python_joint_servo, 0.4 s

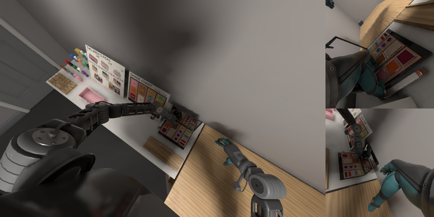R joints -17 43 -1 132 53 -68 -17, 379 -233 264, 0 1 -100, 70 71 1, 96, tips 15 -12 123, 21 106 124, 4 106 125, -13 107 122. L joints 22 33 -60 77 76 -38 -75, 432 113 12, 17 -1 -99, -3 100 -1, 27, tips 16 -18 107, 17 -74 108, 7 -45 63, -10 -42 56. Torso joints 718. Base. Head 35 69. Camera 206 32 896, 30 21 -93, 57 -82 0
right.servo_j([-0.288, 0.743, -0.023, 2.298, 0.918, -1.192, -0.303])
right.gripper.move(0.096)
right.move_thumb(0.015, -0.012, 0.123)
right.move_index(0.021, 0.106, 0.124)
right.move_middle(0.004, 0.106, 0.125)
right.move_ring(-0.013, 0.107, 0.122)
left.servo_j([0.387, 0.582, -1.049, 1.352, 1.325, -0.669, -1.305])
left.gripper.move(0.027)
left.move_thumb(0.016, -0.018, 0.107)
left.move_index(0.017, -0.074, 0.108)
left.move_middle(0.007, -0.045, 0.063)
left.move_ring(-0.010, -0.042, 0.056)
torso.move(0.718)
base.move(0.000, 0.000, 0.000)
head.move(0.610, 1.201)

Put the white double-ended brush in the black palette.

left.servo_j([0.387, 0.589, -1.049, 1.368, 1.315, -0.673, -1.288])
left.gripper.move(0.026)
left.move_thumb(0.016, -0.019, 0.107)
left.move_index(0.016, -0.075, 0.108)
left.move_middle(0.007, -0.044, 0.071)
left.move_ring(-0.010, -0.041, 0.064)
